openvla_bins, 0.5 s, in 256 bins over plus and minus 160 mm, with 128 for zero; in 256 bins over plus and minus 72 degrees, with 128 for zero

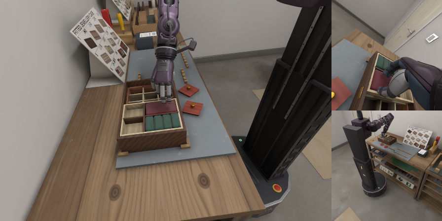R 9 -46 550, 8 74 67, -22 67 -71, 33, tips 13 16 104, 20 61 105, 5 62 105, -8 34 55, -18 33 50. Base. Camera 1319, -7 -73 -68

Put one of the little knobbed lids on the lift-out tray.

179 109 147 133 178 174 87 128 127 127 128 128 129 128 128 128 128 128 128 128 128 128 128 128 128
